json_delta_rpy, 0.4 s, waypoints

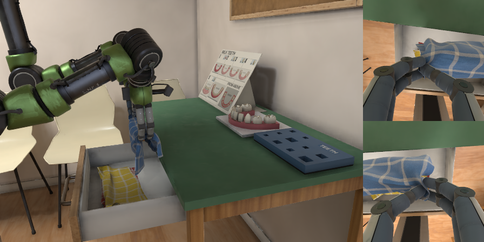R 428 -119 887, 1 0 -100, 3 -100 0, 0, tips 0 -6 141, 12 7 144, -12 7 145. L 431 114 886, 0 0 -100, 2 -100 0, 0, tips 0 4 142, 12 -6 145, -12 -7 145. Base. Camera 333 -838 1147, 26 92 -30, 96 -28 -4

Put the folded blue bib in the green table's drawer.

{"right": {"position": {"x": 14.3, "y": -1.6, "z": -89.7}, "rotation": {"roll": -0.1, "pitch": 1.2, "yaw": -0.4}, "thumb": {"thumb_x": 0.0, "thumb_y": 12.4, "thumb_z": -6.3}, "index": {"index_x": 0.0, "index_y": -11.5, "index_z": -5.1}, "middle": {"middle_x": 0.0, "middle_y": -11.5, "middle_z": -5.7}}, "left": {"position": {"x": 5.3, "y": 0.8, "z": -89.0}, "rotation": {"roll": 0.4, "pitch": 0.5, "yaw": 0.0}, "thumb": {"thumb_x": 0.0, "thumb_y": -13.6, "thumb_z": -7.6}, "index": {"index_x": 0.0, "index_y": 12.3, "index_z": -6.0}, "middle": {"middle_x": 0.0, "middle_y": 12.5, "middle_z": -6.0}}, "base": {"forward": 0.0, "left": -0.1, "turn_left": 0.0}}
